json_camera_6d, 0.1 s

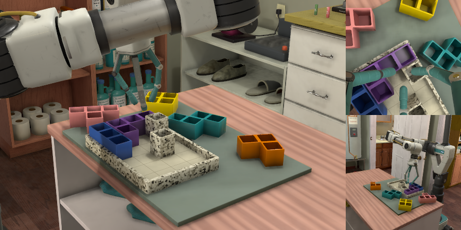R -74 -34 1331, 12 84 53, 91 12 -40, 34, tips 0 -23 199, 20 12 199, -20 12 200. Camera 605, 0 -92 -39
{"arm": {"position": [-0.074, -0.034, 1.331], "rotation": [0.394, -0.533, 0.749, 0.911, 0.117, -0.396], "gripper": 0.034, "thumb": [0.000, -0.023, 0.199], "index": [0.020, 0.012, 0.199], "middle": [-0.020, 0.012, 0.200]}}

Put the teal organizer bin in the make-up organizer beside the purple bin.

{"arm": {"position": [-0.041, -0.041, 1.341], "rotation": [0.555, -0.569, 0.607, 0.817, 0.235, -0.527], "gripper": 0.034, "thumb": [0.000, -0.023, 0.199], "index": [0.020, 0.012, 0.199], "middle": [-0.020, 0.012, 0.200]}}
